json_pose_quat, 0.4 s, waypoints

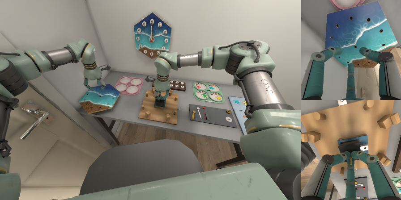R 519 -139 85, 0 0 -100, 49 -87 0, 2, tips 0 -10 146, 9 4 146, -7 4 147. L 636 252 127, 10 16 -98, -50 -84 -19, 48, tips 0 32 147, 27 -16 147, -28 -16 147. Base. Camera 105 -11 560, 64 -10 -76, -15 -99 0
{"right": {"position": [0.519, -0.139, 0.085], "rotation": [0.000, -0.968, -0.252, 0.000], "gripper": 0.002, "thumb": [0.000, -0.010, 0.146], "index": [0.009, 0.004, 0.146], "middle": [-0.007, 0.004, 0.147]}, "left": {"position": [0.636, 0.252, 0.127], "rotation": [0.092, -0.960, 0.264, -0.026], "gripper": 0.048, "thumb": [0.000, 0.032, 0.147], "index": [0.027, -0.016, 0.147], "middle": [-0.028, -0.016, 0.147]}, "base": [0.000, 0.000, 0.000]}

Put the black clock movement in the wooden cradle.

{"right": {"position": [0.520, -0.144, 0.071], "rotation": [0.000, -0.972, -0.234, 0.001], "gripper": 0.000, "thumb": [0.000, 0.001, 0.141], "index": [-0.006, -0.002, 0.138], "middle": [0.007, -0.004, 0.137]}, "left": {"rotation": [0.093, -0.960, 0.264, -0.026]}}
